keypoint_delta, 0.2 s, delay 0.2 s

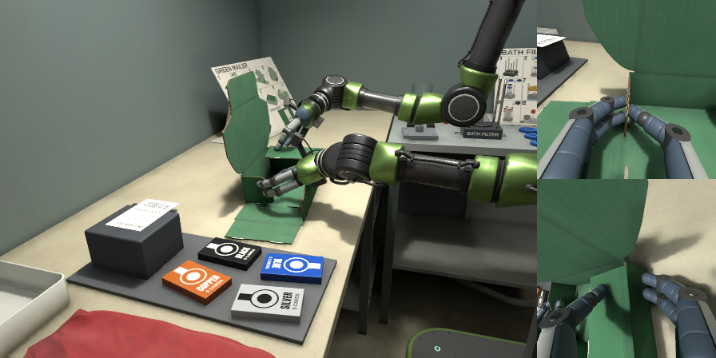R 23 321 1036, -63 74 -23, 24 47 85, 46, tips 0 -34 145, 12 29 147, -12 30 147. L -21 340 815, -88 43 22, 26 4 97, 0, tips 0 8 143, 12 -6 146, -12 -6 144. Base. Camera 393, -2 37 93, 100 4 0

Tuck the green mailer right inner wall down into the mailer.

R492517476515536546514501541t500500500i500490500m500492500 L502511499502502504502504504t500481489i500518490m500514494
